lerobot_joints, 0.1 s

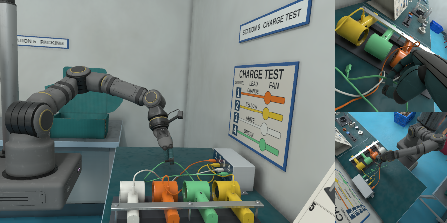R joints -73 63 -86 112 -141 -52 -102, 483 -30 82, 27 5 -96, -8 -99 -8, 0, tips 14 33 91, 16 43 93, 6 38 53. Torso joints 445. Base. Camera 345 -799 356, 15 98 -14, 99 -14 5
{"j1.pos": -73.2, "j2.pos": 63.4, "j3.pos": -86.4, "j4.pos": 111.6, "j5.pos": -141.2, "j6.pos": -52.0, "j7.pos": -102.3, "grip.pos": 0, "thumb_x.pos": 14.4, "thumb_y.pos": 32.7, "thumb_z.pos": 91.3, "index_x.pos": 15.9, "index_y.pos": 43.1, "index_z.pos": 92.6, "middle_x.pos": 5.5, "middle_y.pos": 37.6, "middle_z.pos": 53.1, "t1.pos": 444.6, "forward.pos": 0.0, "left.pos": 0.0, "turn_left.pos": 0.0}

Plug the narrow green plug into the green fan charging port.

{"j1.pos": -77.7, "j2.pos": 66.1, "j3.pos": -92.2, "j4.pos": 110.8, "j5.pos": -145.2, "j6.pos": -62.7, "j7.pos": -94.0, "grip.pos": 0, "thumb_x.pos": 15.3, "thumb_y.pos": 40.8, "thumb_z.pos": 87.0, "index_x.pos": 17.6, "index_y.pos": 34.8, "index_z.pos": 87.3, "middle_x.pos": 5.5, "middle_y.pos": 37.1, "middle_z.pos": 53.6, "t1.pos": 444.6, "forward.pos": 0.0, "left.pos": 0.0, "turn_left.pos": 0.0}
